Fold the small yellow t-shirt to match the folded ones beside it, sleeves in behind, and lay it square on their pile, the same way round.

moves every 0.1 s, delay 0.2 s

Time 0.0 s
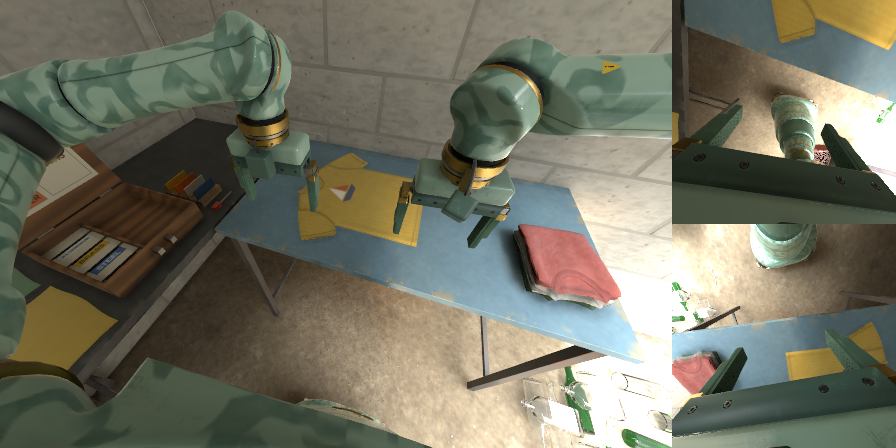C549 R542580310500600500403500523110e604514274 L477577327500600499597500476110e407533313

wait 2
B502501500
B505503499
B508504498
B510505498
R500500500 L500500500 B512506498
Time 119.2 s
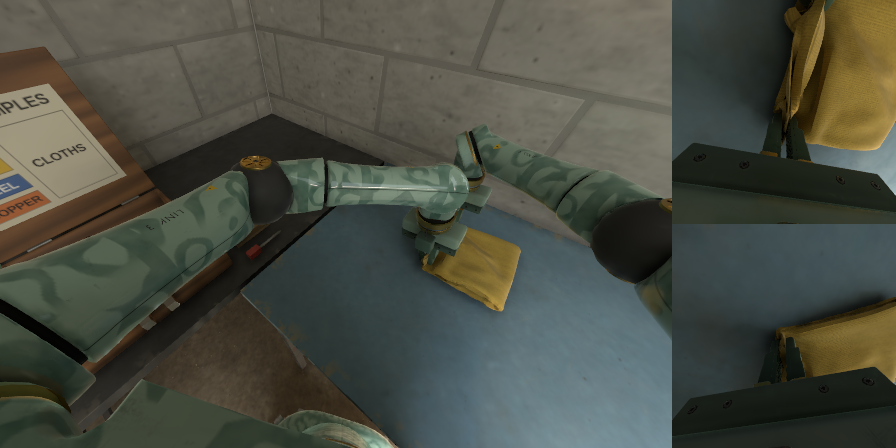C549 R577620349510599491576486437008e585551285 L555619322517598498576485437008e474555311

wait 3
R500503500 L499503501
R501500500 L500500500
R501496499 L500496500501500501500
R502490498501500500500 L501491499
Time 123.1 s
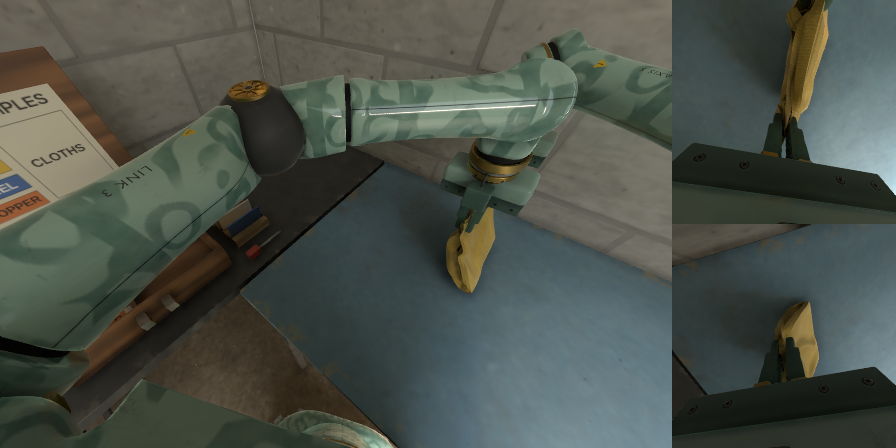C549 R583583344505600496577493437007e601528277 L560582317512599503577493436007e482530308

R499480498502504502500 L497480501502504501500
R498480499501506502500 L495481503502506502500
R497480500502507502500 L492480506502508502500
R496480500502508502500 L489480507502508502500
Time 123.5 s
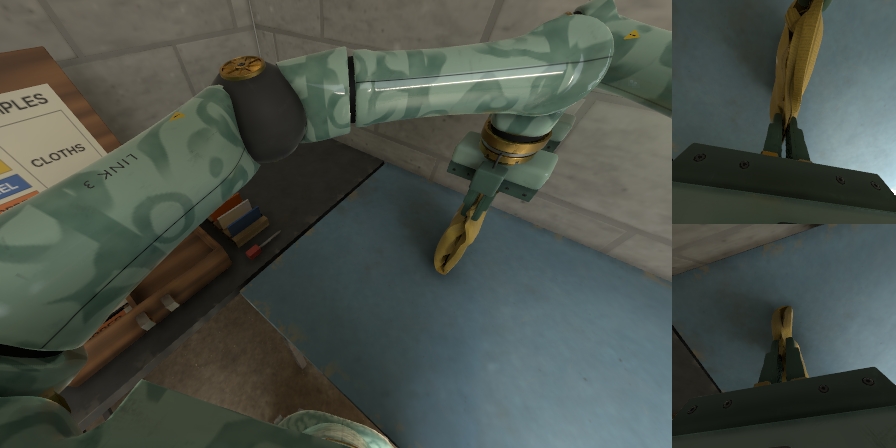C549 R583574344502600498574497433007e602524276 L559573318510599506574497433007e482525307

R496480500502508502500 L488480508502507502500
R495483500502508502500 L487483508502508502500
R496486500502508502500 L487485510502508502500
R495488500501508502500 L487488510502508502500
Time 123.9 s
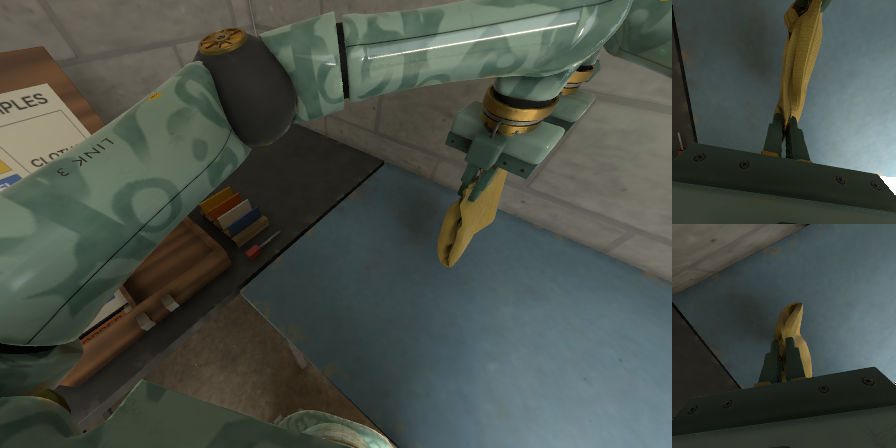C549 R581566345499600501565502424007e602521275 L555565322508599508565501424007e479521308

R494489500501510501500 L488490509502510502500
R494490500502511500500 L488491509502511501500
R494492500502511500500 L488491509502511501500
R493492500502511501500 L487492510502511501500
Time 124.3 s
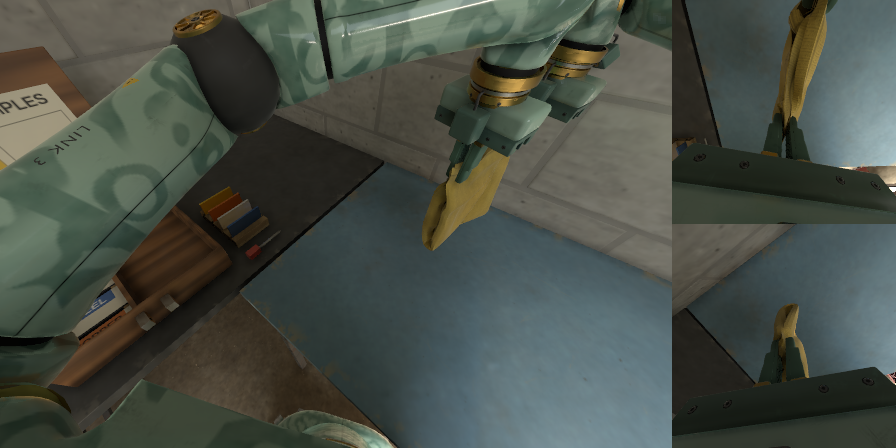C549 R578560345498600505552505415007e601519275 L549559327507599510552505415007e475519309

R492492500501511501500 L488493511502511501500
R492493500501511500500 L487493511502511501500
R491494500502510500500 L487494511501510501500
R491494500502510501500 L488494511501510501500
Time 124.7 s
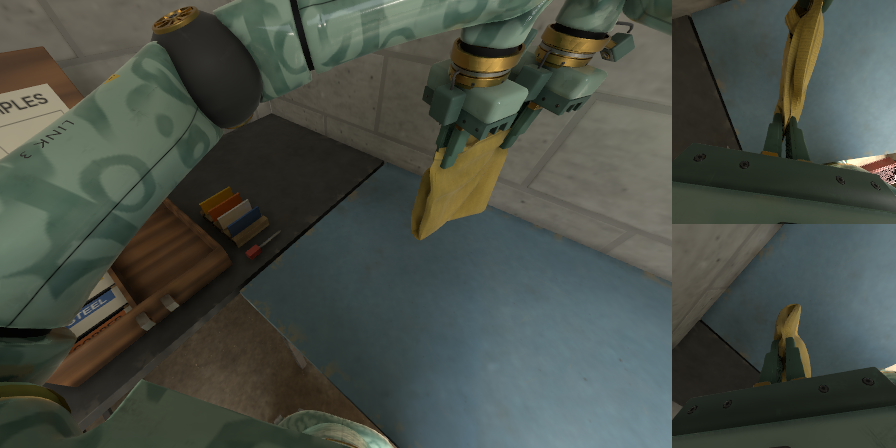C549 R576558345498600507539507408007e601518275 L544557331507599511538508408007e470520312

R491494500501510501500 L488495511502510501500
R491495500501509500500 L488495512502509500500
R490496500501509500500 L488496512502509500500
R490496500501509501500 L488496511502509501500
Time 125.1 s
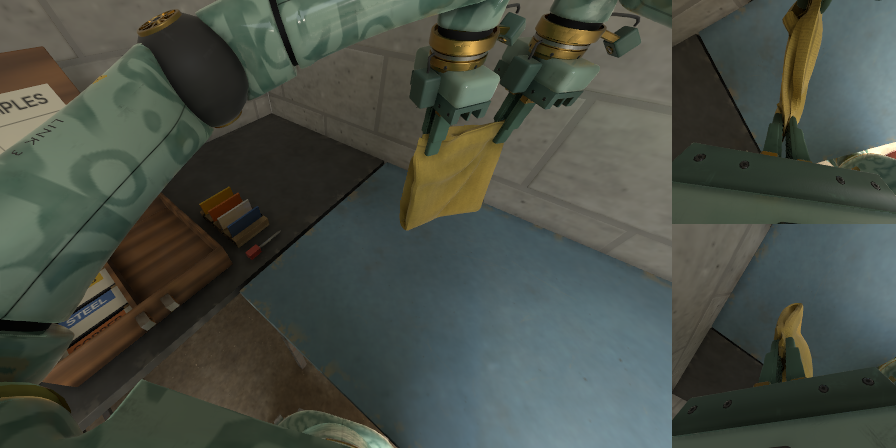C549 R572555346498600510524510403007e600518275 L539554336508599512524510403007e466521313

R491497500501508501500 L489497510501508501500
R492498499501507500500 L489498510501507500500
R492498499501507500500 L490498509501507500500
R492498500501507500500 L490498508501506501500
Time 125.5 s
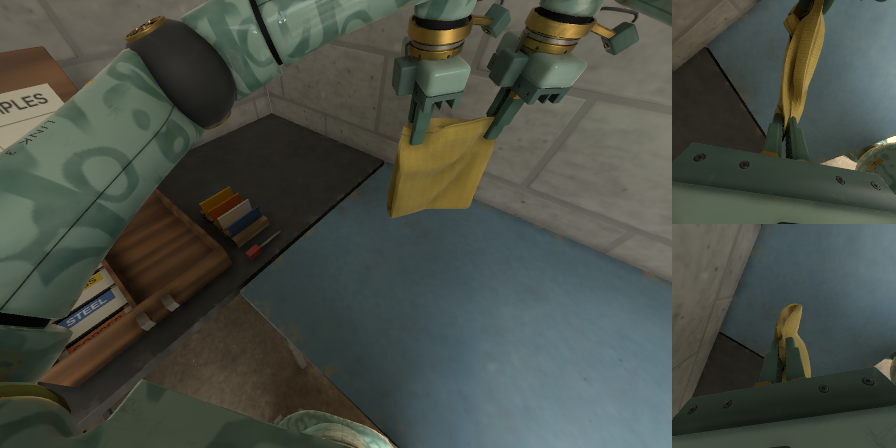C549 R568554346499599512512512401007e598518276 L534553342509599513511512401007e462522315

R492498500501506500500 L491498508501506501500
R493499500501505501500 L492499508501506500500
R494499499501505501500 L493499507501505500500
R495499499501504500500 L494499505501504500500
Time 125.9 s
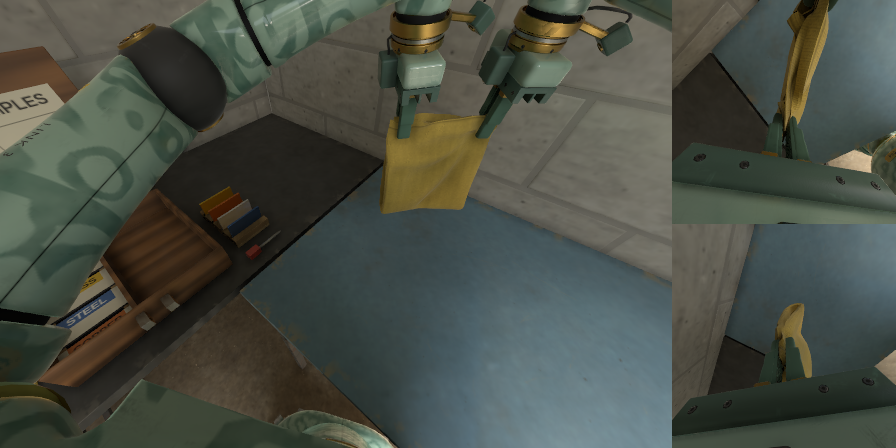C549 R564554346500599514501514401007e597518277 L529553346510599513500513401007e459523316

R497499499500502500500 L496499503
hold
hold
hold
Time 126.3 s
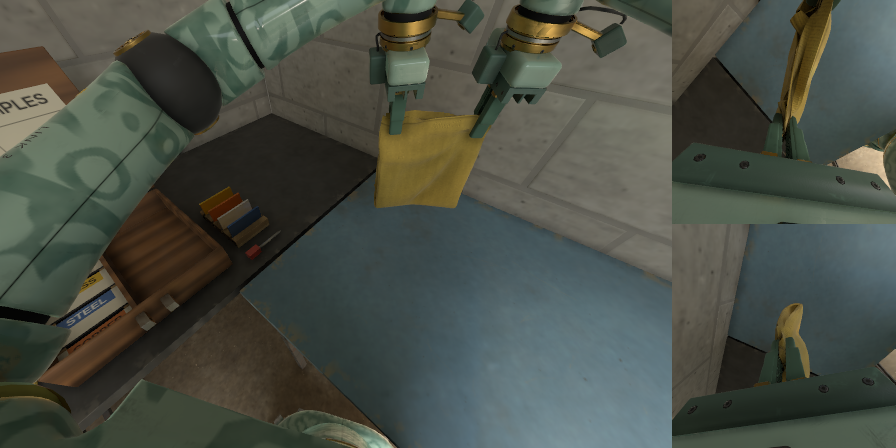C549 R562553346500599514497514401007e597518277 L527553348511598513497514401007e458524316

hold
hold
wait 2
B499499499
B498496497
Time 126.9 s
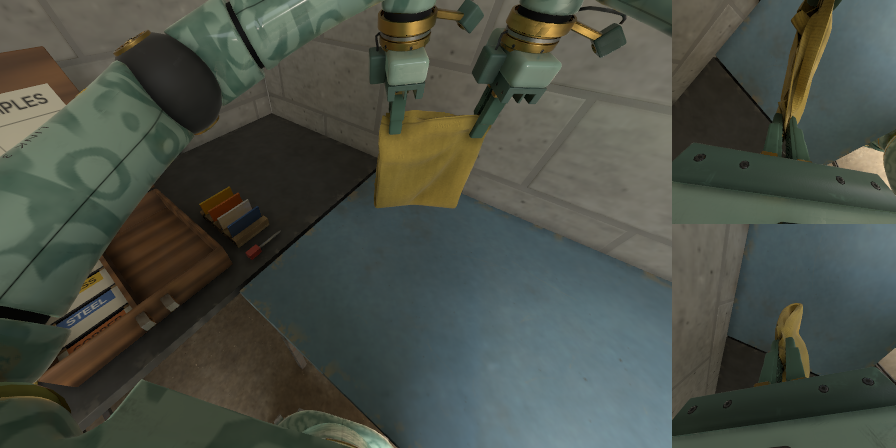C549 R562554346500599514497514401007e596518277 L527553348511598514497514401007e458524316

B496491495
B493487492
B490483489
L500499498 B488479486
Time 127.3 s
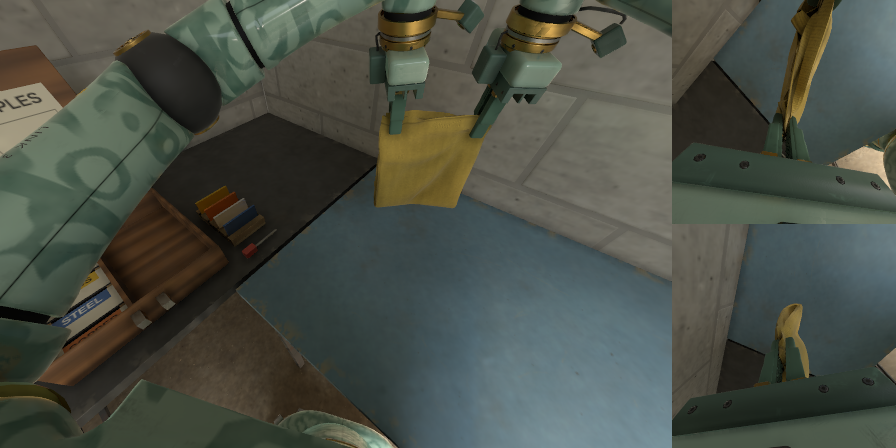C549 R562554346500599514497514401007e595518278 L528553348511598513497514401007e457524317

B486475484
B483471481
B481468479
B480465477
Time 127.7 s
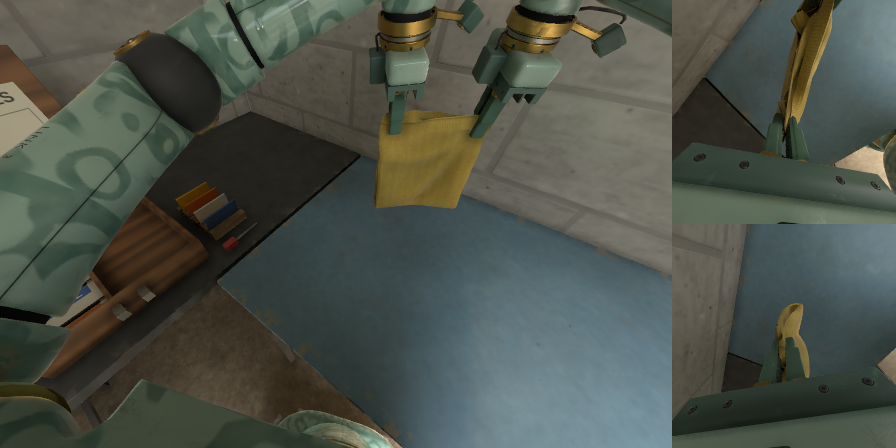C549 R562554346500599514497514401007e597518277 L528553348511598513497514401007e458524316

R500499499 B478463475
B476460474
B475457472
B474456471
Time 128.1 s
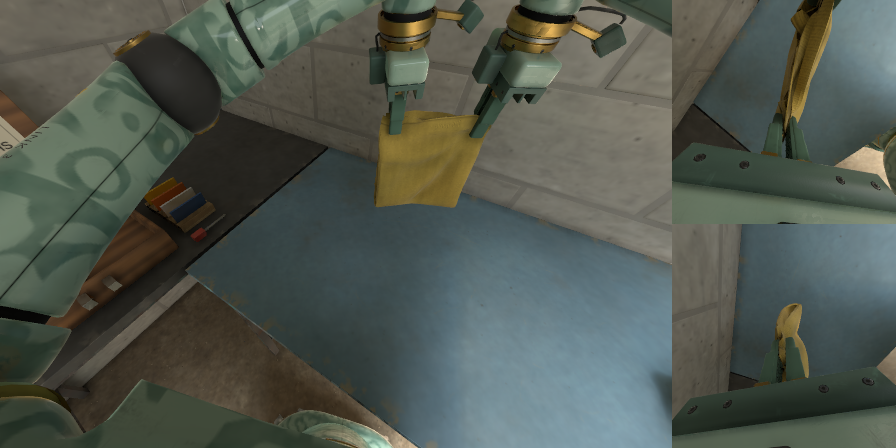C549 R562554346500599514497514401007e597518277 L528553348511598513497514401007e458524316

B473455470
B473453469
B472452469
B471452469
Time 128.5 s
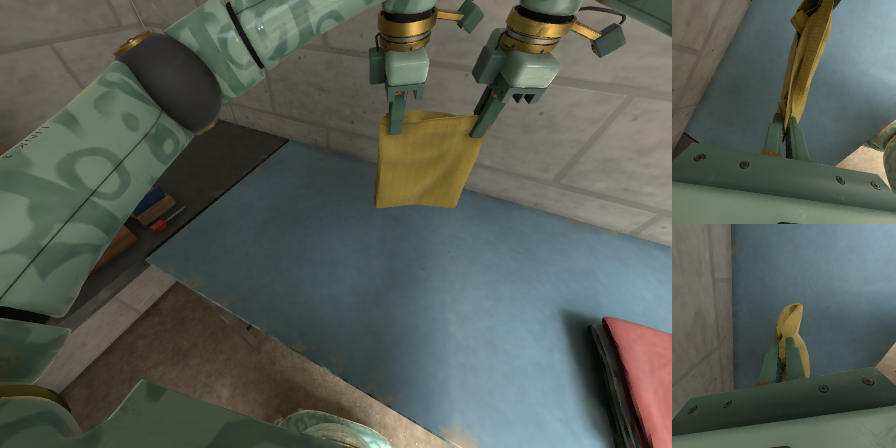C549 R562554346500599514497514401007e597518277 L528553348511598514497514401007e458524316

B472452469
B472452469
B473454469
B473454470
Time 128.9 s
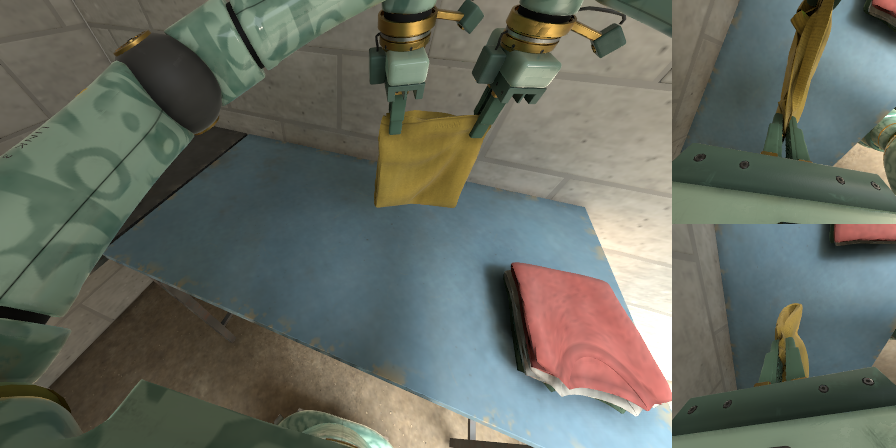C549 R562554346500599514497514401007e596518277 L527553348511598514497514401007e458524316

B474456471
B475458472
B476460474
B479464476
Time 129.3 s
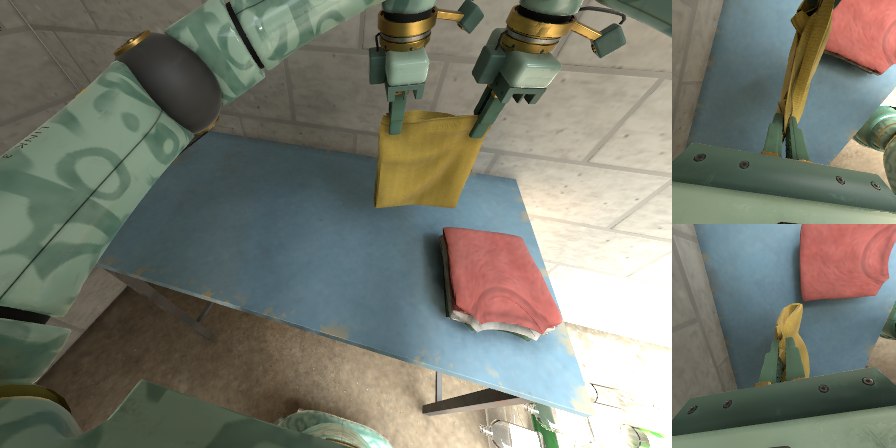C549 R562554346500599514497514401007e596518277 L527553348511598514497514401007e458524316

B480466478
B482469480
B484472482
B486476484
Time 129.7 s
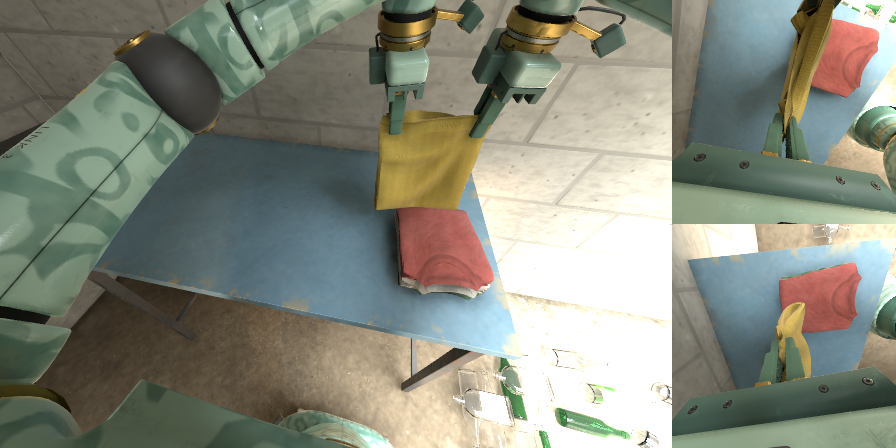C549 R562554346500599514497514401007e596518278 L527553348511598514497514401007e458524316

B489480487
B491483489
B493487492
B496492495
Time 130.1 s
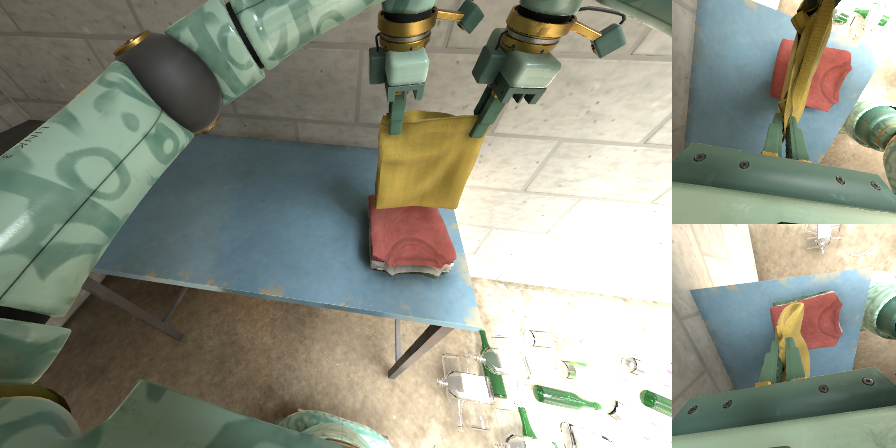C549 R562554346500599514497514401007e596518277 L527553348511598514497514401007e458524316

hold
hold
hold
hold
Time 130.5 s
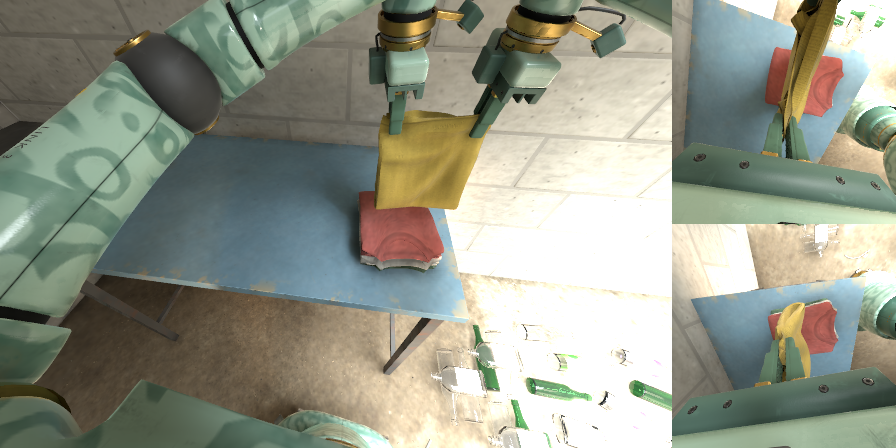C549 R562554346500599514497514401007e597518277 L527553348511598514497514401007e458524316

hold
hold
hold
hold
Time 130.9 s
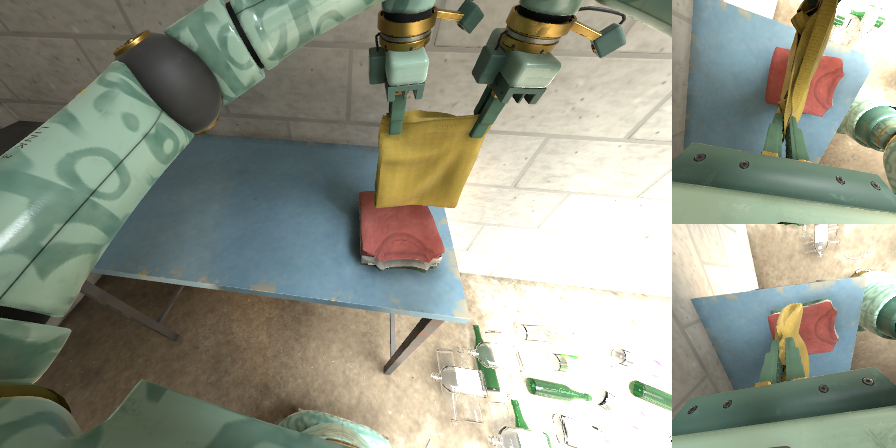C549 R562554346500599514497514401007e596518277 L527553348511598514497514401007e458524316

hold
hold
hold
hold
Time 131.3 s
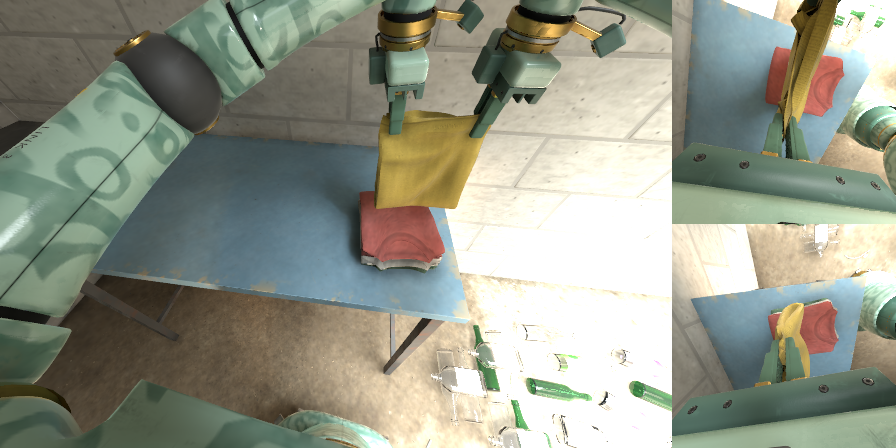C549 R562554346500599514497514401007e596518277 L527553348511598514497514401007e458524316

R499499502 L499499501
R498499504501500500500 L498499504501500500500
R497500507502500500500 L497500507502500500500
R497500509503500500500 L497500509503500500500
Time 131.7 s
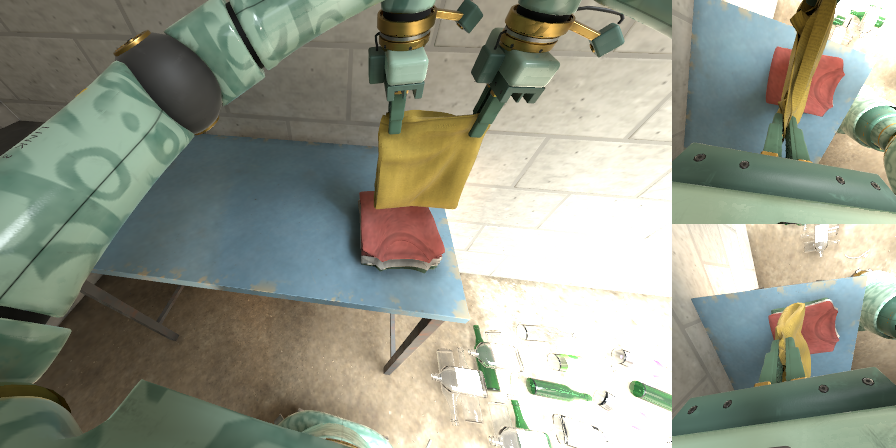C549 R562553347500599514498514401007e595518278 L527553349511598514497514401007e458524316

R497500511503500500500 L496500511503500500500
R496501512503501500500 L495501512504500500500
R495502514504501500500 L495502513504500500500
R495503514505500499500 L496503513504500500500
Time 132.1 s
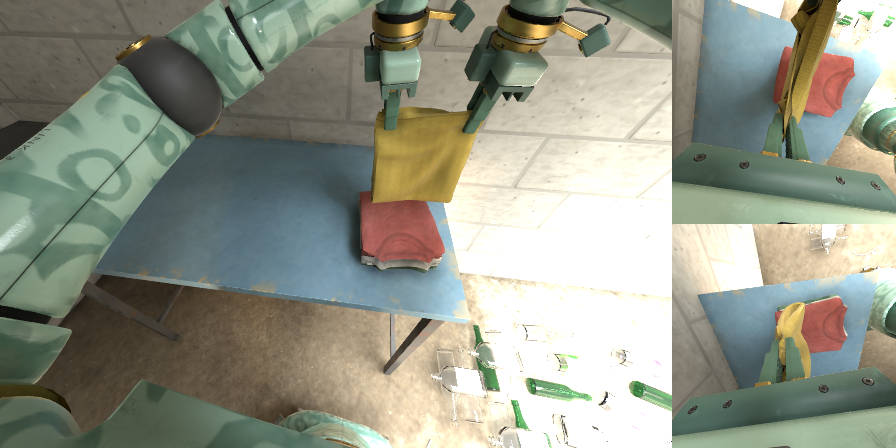C549 R561554352500598518497518402007e592519280 L526553354511598519497519402007e457525317

R496503514505500499500 L496504513504500500500
R497504513505500500500 L495504513505500500500
R496505512505500500500 L495504512505500500500
R496505511505500500500 L496505510505500500500
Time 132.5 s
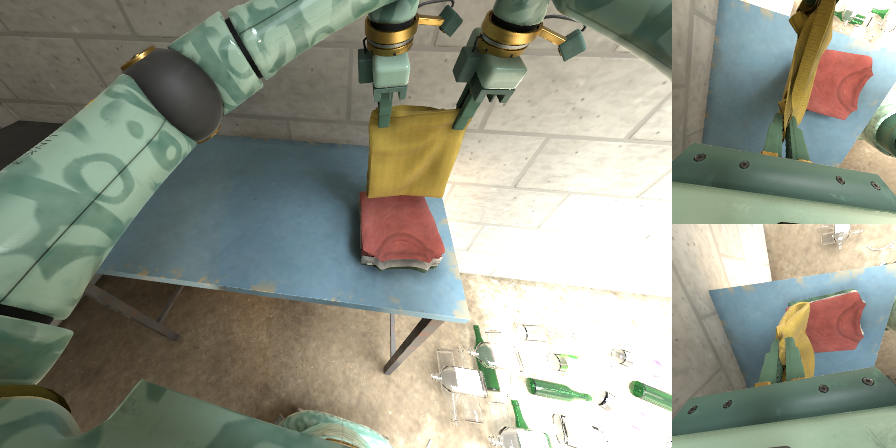C549 R559556359501597525498525403007e589521282 L524555360511596525497525403007e456528317

R497506510505500500500 L497506509506500500500
R498507508506501500500 L498507508506500500500
R498509507506501500500 L498509507505500500500
R499509506505500500500 L498509506505500500500
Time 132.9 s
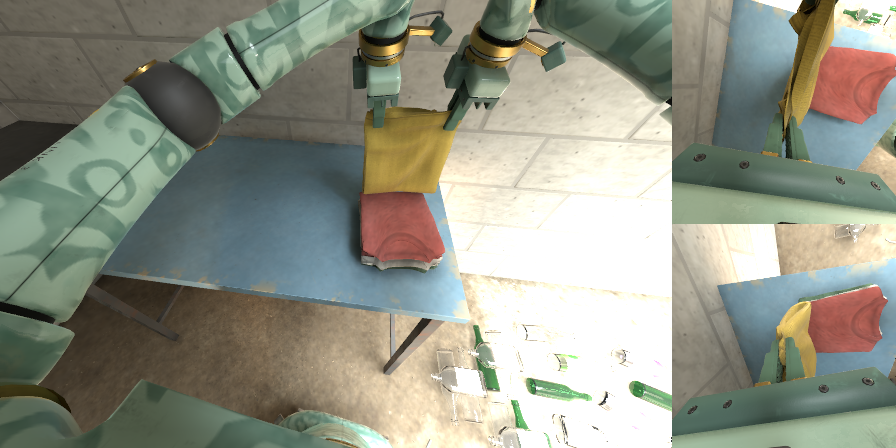C549 R557559363501595532498532405007e589524283 L522558364511594532498533406007e455531318

R498509504505500500500 L498509505505500500500
R498507503504500500500 L498508503504500500500
R499506502503500500500 L499506502503500500500
R500504501 L499504501502500500500
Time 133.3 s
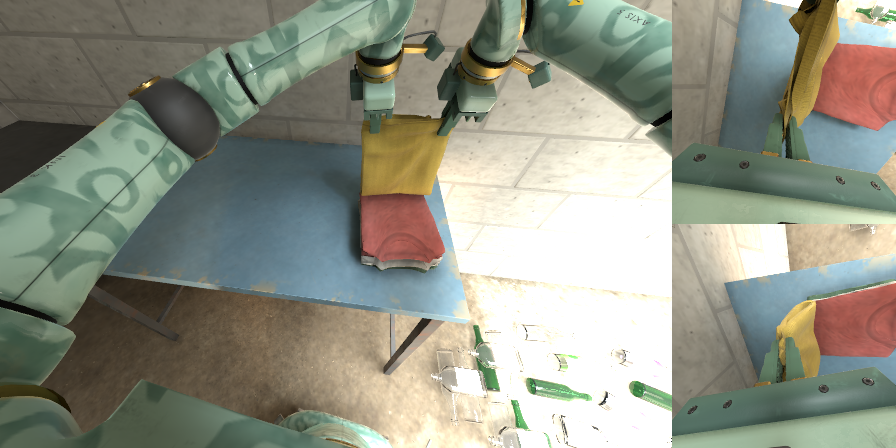C549 R557563366501592539498539408007e591528283 L522562367511592538498539408007e452535318

R500502500501500500500 L499502500
R500500500501500500500
hold
hold
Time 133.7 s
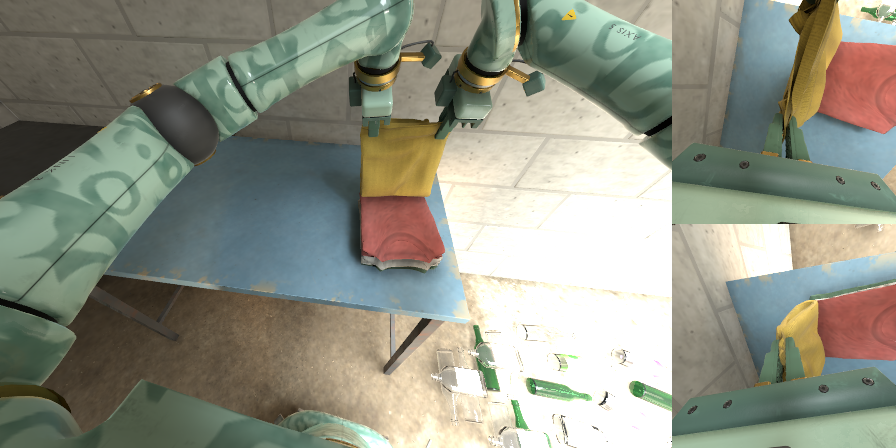C549 R556565366501591541498541409007e591529283 L522564367511591540498540408007e452536319

hold
hold
R500499498 L500499499
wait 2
L500499499
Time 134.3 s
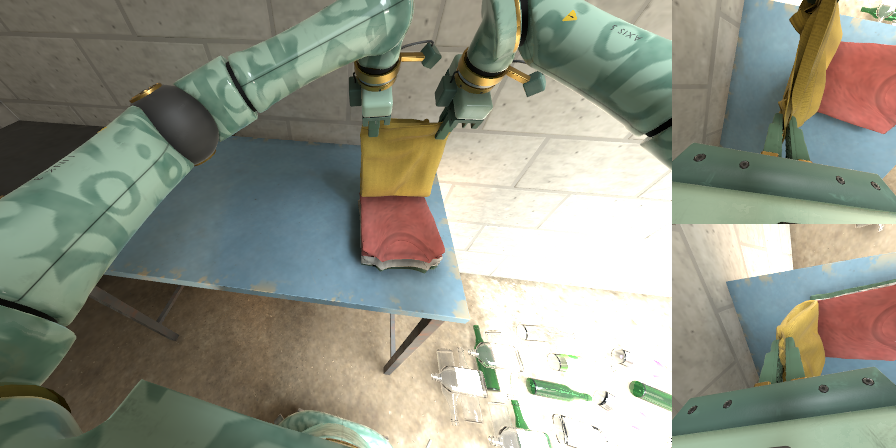C549 R557565366501591541498541409007e592529282 L522564367511591540498540408007e452536319

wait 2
R501500501501500500500 L500500501501500500500
R501501503 L500501503502499500500
R501502503502500500500 L500502503502499501500
R501501502502500499500 L500502502502500501500
R501501501503500499500 L501501500503500500500
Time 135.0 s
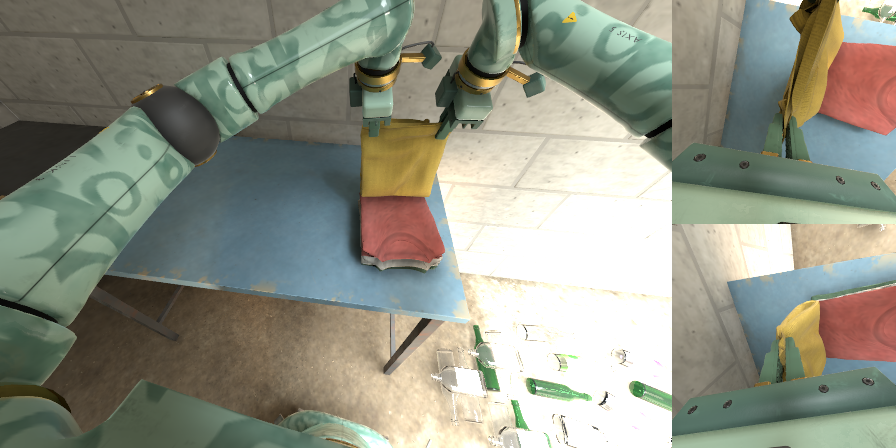C549 R557565367501591541498541409007e592530282 L522564368511590541498542409007e452537319

R500501499503500500500 L500501498503500500500
R501502493503500500500 L499502493503500500500
R500501486504501500500 L499502487504500500500
R500501480504501500500 L499502481504500500500
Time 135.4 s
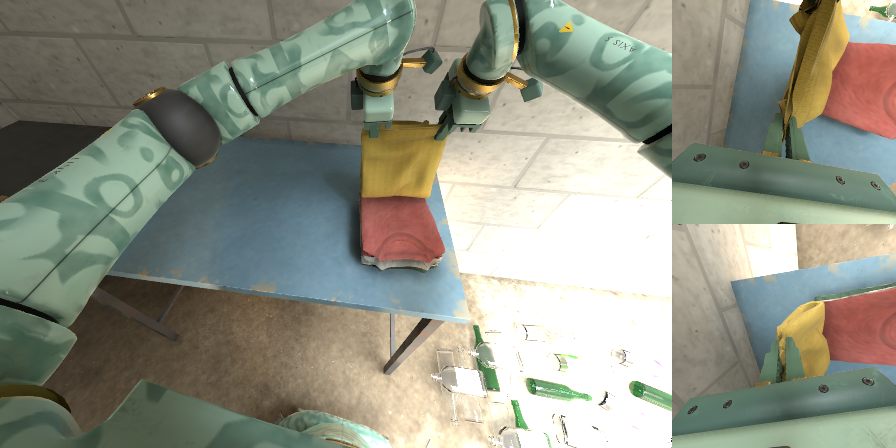C549 R557566367501589545498545411007e594532281 L522565368510589545498545411007e451538319

R500502478504500500500 L499502477504500500500
R500503478504500500500 L499504478504500500500
R500504480504500500500 L500504480504500500500
R499506481504500500500 L499505481504500501500
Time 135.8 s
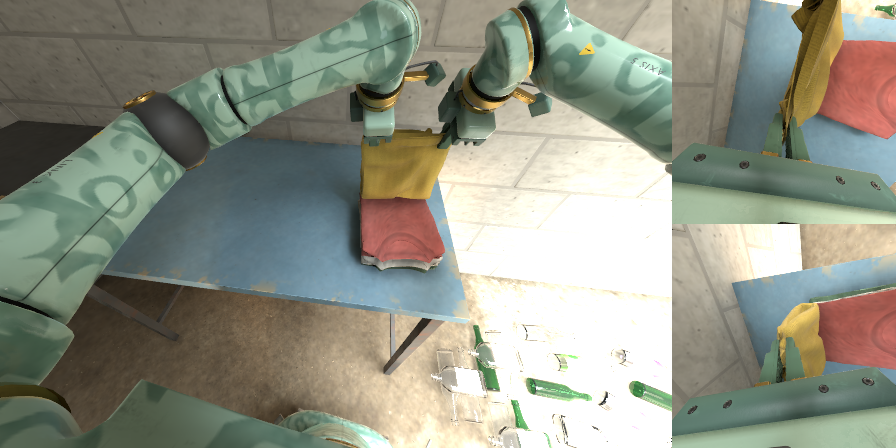C549 R557567359501586551498551414007e603534276 L522566360511586550498551414007e446539319

R500507481504500500500 L499506481504500500500
R500507481504500499500 L500507481504500500500
R500508482504500499500 L500508482504500500500
R500509483503500500500 L499509483503500500500
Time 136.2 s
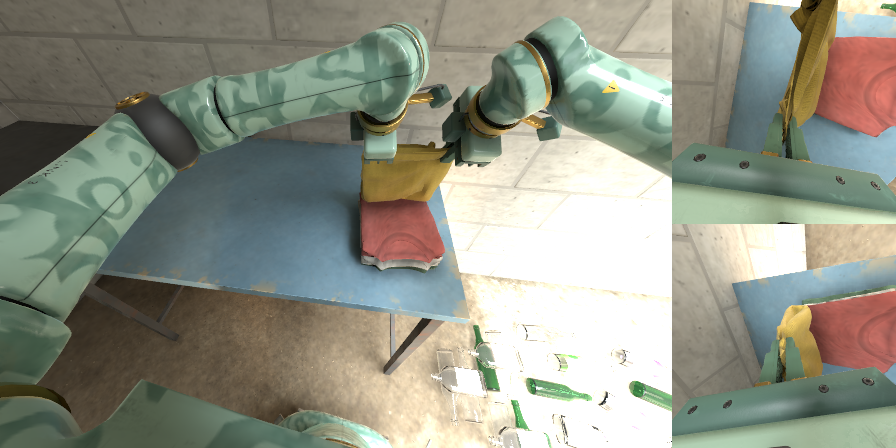C549 R557570350501583556498556417007e610538271 L522569351511582556498556417007e444539319

R500510483503500500500 L499510483503500500500
R501511484503500500500 L500510483503500501500
R500511484503500500500 L500511484503500501500
R500511486 L500511486503500500500
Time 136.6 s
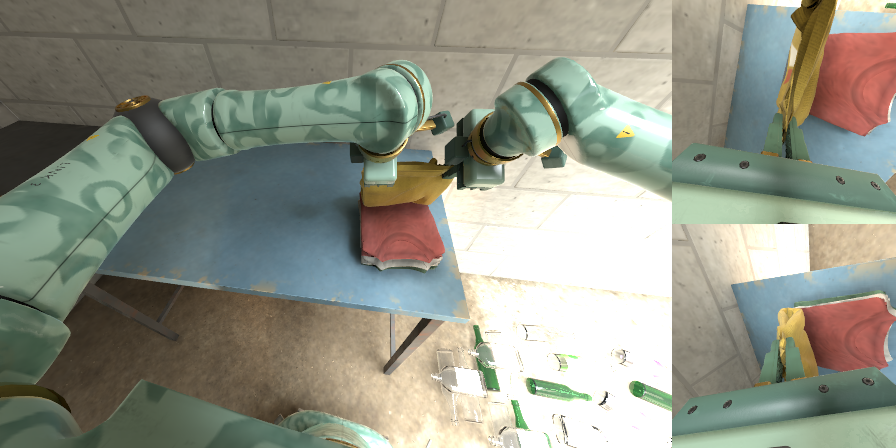C549 R557574343502579561498561421007e615541267 L521574344511579560499561421007e444540319

R500511488502501499500 L500511487
R500511489 L500511488501500500500e502508500
R500511489501500500500 L499512489
R500511490 L499511490
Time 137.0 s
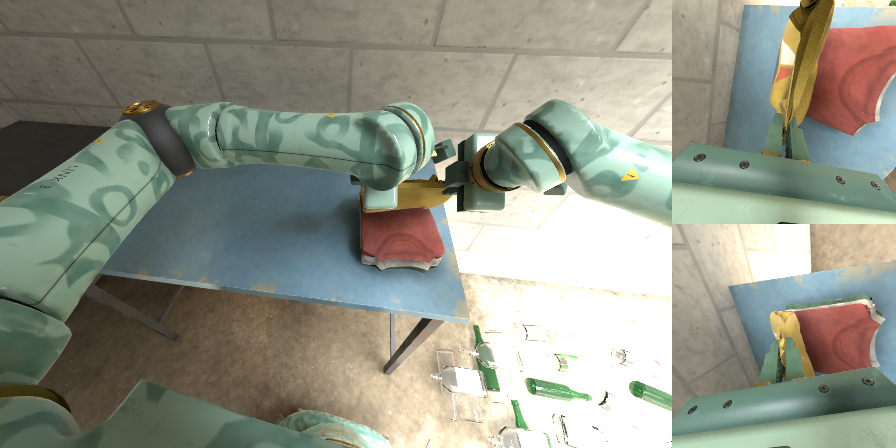C549 R556580337502577563498563423007e617544264 L522579338511577563498563423007e445542319

R500511491 L500510492501500500500
R500510492 L500510492
R500509493501500500500 L499510493
R500508494 L499508494
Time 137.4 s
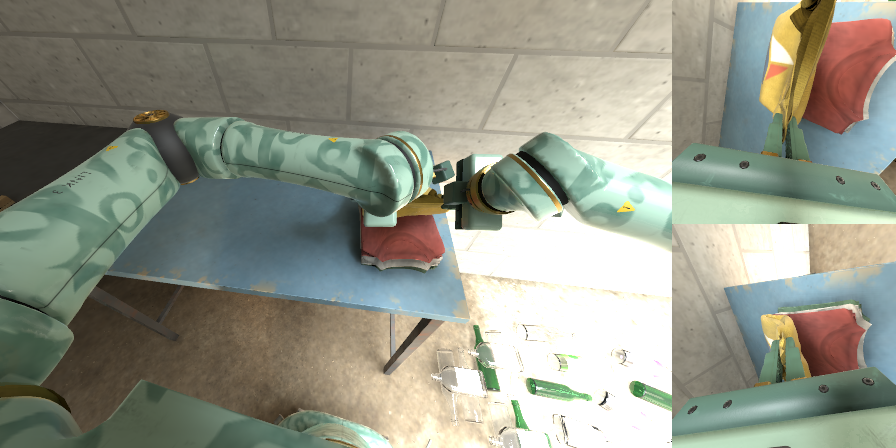C549 R556585333502577564498564423007e618547262 L521584334511576564498564423007e446545319

R500507495 L500507495
R500504498 L500504497
R500501499
hold
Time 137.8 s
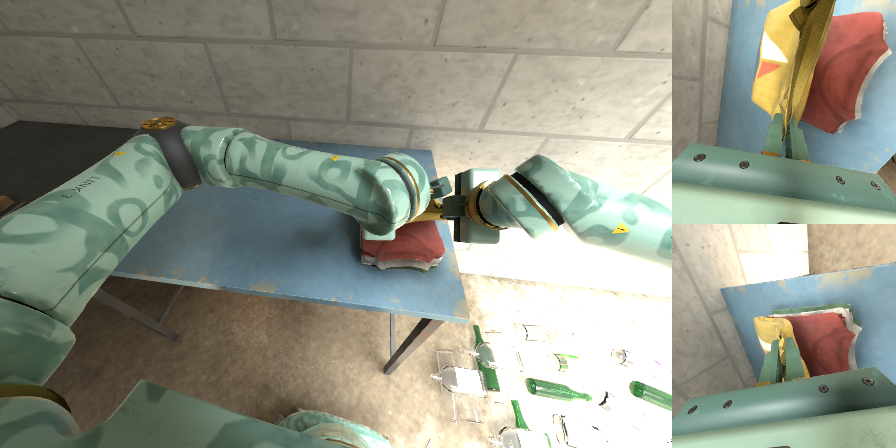C549 R556588330502577564498564423007e619549261 L521587332511576564498564423007e446547319

hold
R500502499 L500501499
R500504497 L500504498
R500506496e501497499 L499506496
R500508495e501494499 L499508495
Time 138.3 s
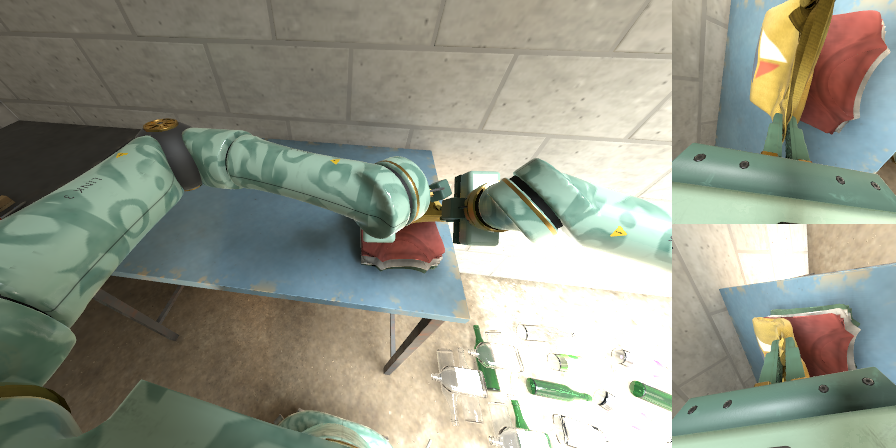C549 R556589330502577564498564423007e619550261 L521588331511576564498564423007e446547319

R500510495499500500500e501495499 L500510495
R500511495e501496499 L500511495499500500500
R500512495e501495500 L499512495
R500512496499500500500e500495501 L499512496
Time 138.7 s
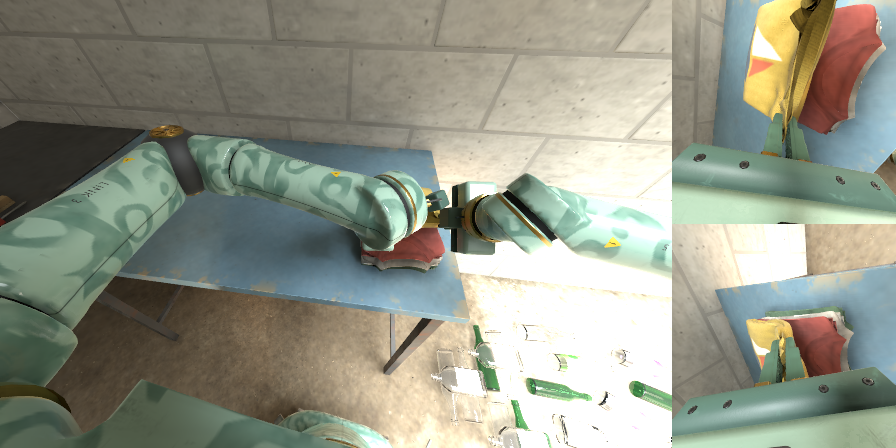C549 R556593328502577564498564423007e620548260 L521592330511576563498564423007e447550318

R500512497e500495501 L500512497499500500500
R500512497e499495501 L500512497
R501511497499501500500e500496501 L500511497
R500509497e499496502 L500509498
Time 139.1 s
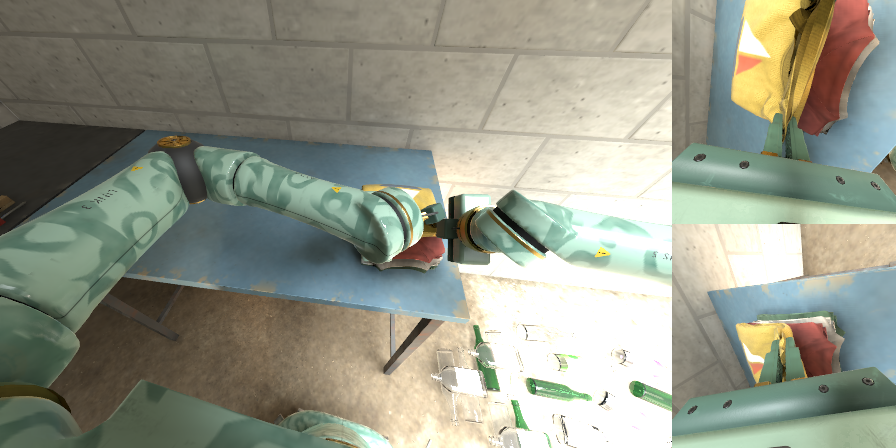C549 R556599327501578563498563422007e620546261 L521598328511578562498563422007e447554318

R500507498e499497502 L499508499499500501500
R500505499e500497501 L499506499
L500504499
R500502500
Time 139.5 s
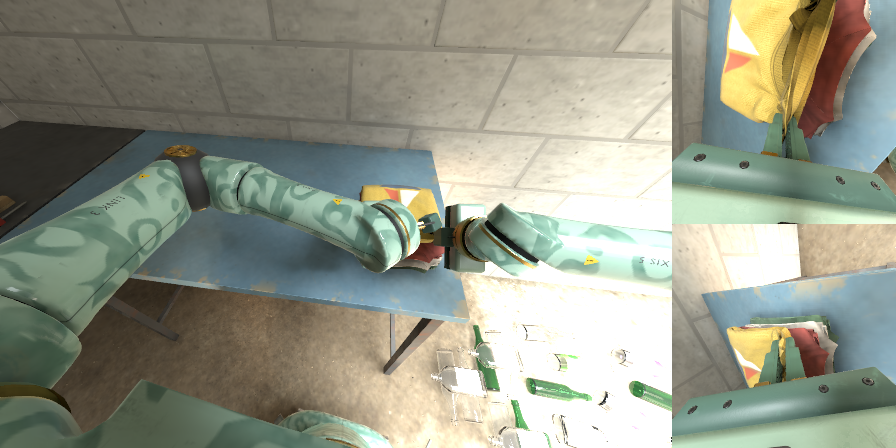C549 R557603326502578562498562422007e619544262 L521602327511578562498562422007e447556317

hold
hold
R500502499
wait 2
R500501498498500500500 L500500498499500500500
R500500496 L500499496
